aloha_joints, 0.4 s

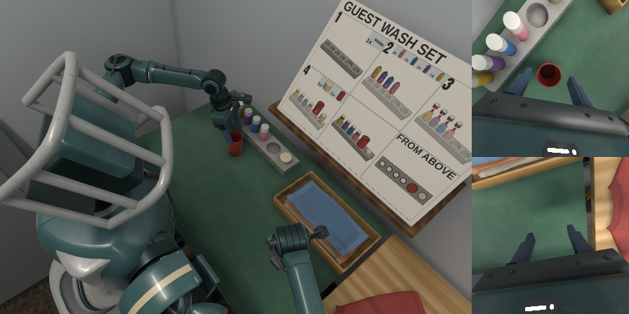R joints 112 78 -108 140 -92 84 -119, 328 -274 122, 17 0 -99, 0 -100 0, 64. L joints 84 50 -82 104 89 -74 -6, 491 158 108, 17 -30 -94, -87 -49 0, 71. Torso joints 279. Base. Camera 41 -383 939, 38 45 -81, 79 -61 4
[1.461, 0.866, -1.430, 1.822, 1.555, -1.293, -0.110, 0.65, 1.962, 1.358, -1.887, 2.436, -1.613, 1.468, -2.070, 0.58, 0.279, 0.000, 0.000, 0.000]

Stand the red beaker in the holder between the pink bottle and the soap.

[1.423, 0.845, -1.448, 1.803, 1.509, -1.258, -0.102, 0.61, 1.962, 1.358, -1.887, 2.436, -1.613, 1.468, -2.069, 0.58, 0.279, 0.000, 0.000, 0.000]
